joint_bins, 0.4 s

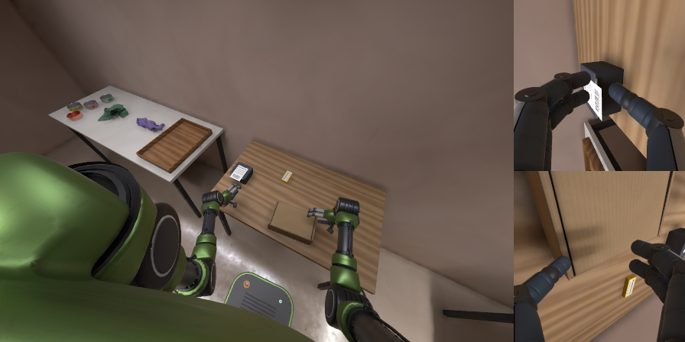R joints -3 9 83 -5 -88 -86, 535 -122 136, 7 58 -81, -4 81 58, 65, tips 0 -41 145, 12 42 147, -12 41 146. L joints 27 -6 85 16 -58 -48, 541 341 114, 89 -18 -42, -40 15 -90, 20, tips 0 19 146, 12 -18 147, -12 -18 147. Torso joints 809. Base. Camera 101 29 1007, 55 23 -80, 39 -92 0

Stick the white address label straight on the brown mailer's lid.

135 136 116 140 124 119 103 128 133 128 128 124 128 128 124 128 148 167 50 186 161 74 40 128 128 128 128 128 128 128 128 128 128 128 128 128
